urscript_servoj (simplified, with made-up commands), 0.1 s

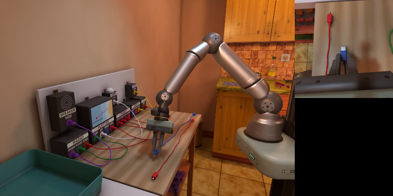R joints 29 40 43 111 4 25 -71, 557 140 37, 16 47 -87, 94 -33 0, 14. Torso joints 503. Base. Camera 569 856 454, 3 -96 -26, -100 -3 -1
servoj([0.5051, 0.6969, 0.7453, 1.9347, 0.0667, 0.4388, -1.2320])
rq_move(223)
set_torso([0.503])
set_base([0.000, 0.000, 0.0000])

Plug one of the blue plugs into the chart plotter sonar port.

servoj([0.4666, 0.6428, 0.6732, 1.8851, 0.1170, 0.4273, -1.0916])
rq_move(255)
set_base([0.000, 0.000, -0.0002])
